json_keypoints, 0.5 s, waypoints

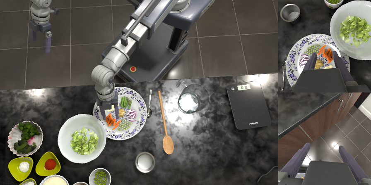R 577 -171 106, 50 0 -87, 0 -100 0, 80. L 611 298 101, 34 33 -88, 70 -71 1, 43. Camera 632 468 1024, -19 -16 -97, -66 76 1
{"right": {"points": [517.3, -171.0, 209.5, 577.3, -120.8, 105.6, 577.5, -220.8, 105.6]}, "left": {"points": [570.6, 258.7, 207.4, 633.3, 275.2, 101.6, 589.1, 320.3, 101.3]}}

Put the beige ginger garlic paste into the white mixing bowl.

{"right": {"points": [517.5, -171.0, 209.4, 577.4, -120.8, 105.5, 577.6, -220.8, 105.5]}, "left": {"points": [533.0, 261.7, 206.9, 593.0, 282.1, 100.2, 545.6, 323.6, 100.1]}}
